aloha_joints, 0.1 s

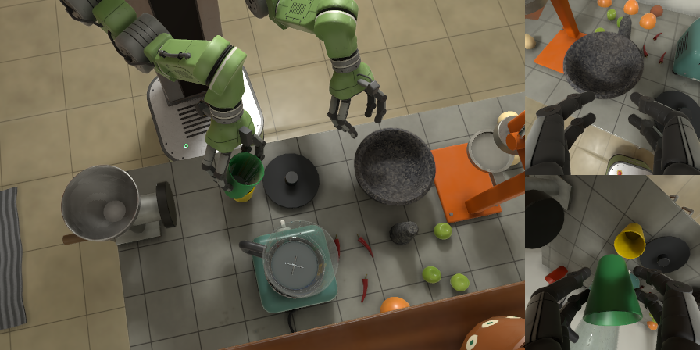R joints -29 14 59 62 102 148 20, 588 4 1161, 45 -8 -89, -42 86 -29, 60, tips 18 -38 147, 18 38 146, -18 38 146, -18 -39 147. L joints 14 -18 56 96 141 117 -130, 551 312 1089, 60 14 -79, 23 -97 0, 50, tips 18 33 147, 18 -33 147, -18 -33 147, -18 33 146. Torso joints 789. Camera 853 -33 2043, -26 9 -96, 33 94 0
[0.242, -0.306, 0.970, 1.667, 2.461, 2.051, -2.265, 0.39, 0.018, 0.033, 0.147, 0.018, -0.033, 0.147, -0.018, -0.033, 0.147, -0.018, 0.033, 0.146, -0.512, 0.236, 1.033, 1.088, 1.775, 2.578, 0.345, 0.47, 0.018, -0.038, 0.147, 0.018, 0.038, 0.146, -0.018, 0.038, 0.146, -0.018, -0.039, 0.147, 0.789]

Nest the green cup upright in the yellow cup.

[0.241, -0.306, 0.970, 1.668, 2.460, 2.050, -2.265, 0.40, 0.018, 0.033, 0.147, 0.018, -0.033, 0.147, -0.018, -0.033, 0.147, -0.018, 0.033, 0.146, -0.447, 0.168, 0.967, 1.246, 1.944, 2.582, 0.436, 0.47, 0.018, -0.038, 0.147, 0.018, 0.037, 0.146, -0.018, 0.014, 0.141, -0.018, -0.012, 0.141, 0.789]
